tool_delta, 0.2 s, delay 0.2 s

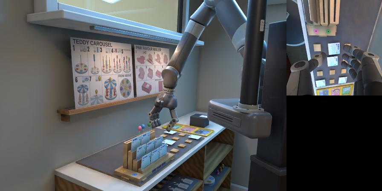R 110 335 1233, -13 99 8, -82 -15 56, 50, tips 0 -38 176, 30 36 178, 0 36 178, -30 35 178. Base. Camera 478, 0 14 99, 100 -3 0

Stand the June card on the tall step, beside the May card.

R415506547499499500501t500500500i500500500m500500500r500500500 B500500500
